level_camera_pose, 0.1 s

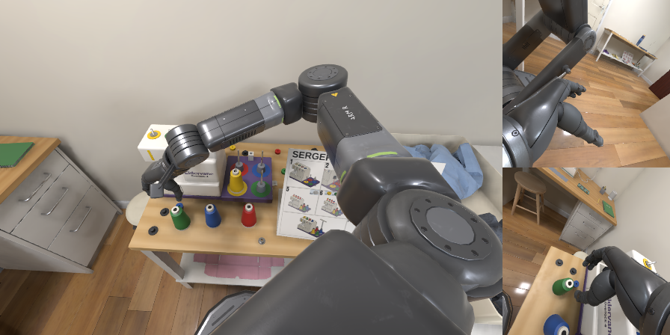R -231 476 303, 0 100 -2, -97 0 25, 54, tips 15 12 124, 24 82 126, 7 81 125, -10 40 66, -21 40 59. L -218 880 -345, 12 47 -88, -99 3 -12, 96, tips 15 12 123, 21 -106 124, 4 -106 125, -13 -107 122, -28 -104 102. Base. Head -37 49. Camera 1419, 1 76 65, 100 -1 0
R442619326500600498403500525054t500500500i500500500m500500500r500500500l500500500 L446720164512547412401503488096t500500500i500500500m500500500r500500500l500500500 B500500500 E500500

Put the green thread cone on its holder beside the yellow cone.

R442630326500600500402500518054
